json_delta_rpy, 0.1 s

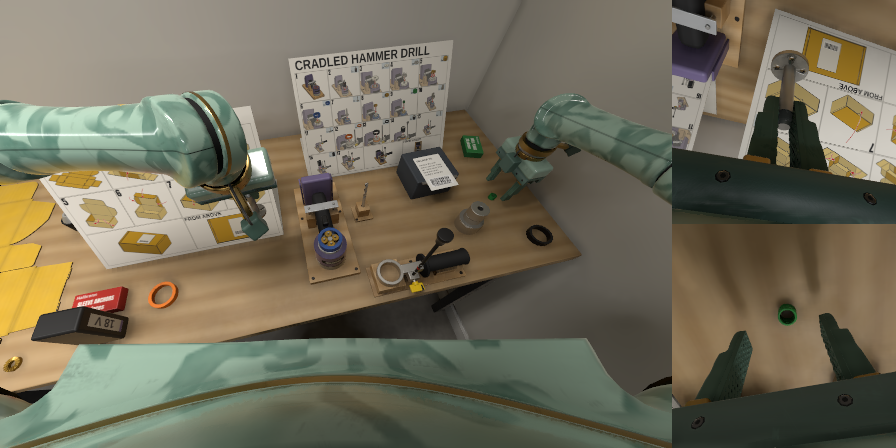R 530 -442 49, 1 0 -100, -98 -22 -1, 60. L 385 152 212, 40 12 -91, -29 96 0, 11. Base. Camera 115 -1 556, 51 -1 -86, -1 -100 0

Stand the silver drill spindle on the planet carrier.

{"left": {"position": {"x": -5.2, "y": -22.9, "z": -2.1}, "rotation": {"roll": -0.2, "pitch": -0.1, "yaw": -1.2}, "grip": 0.00}}
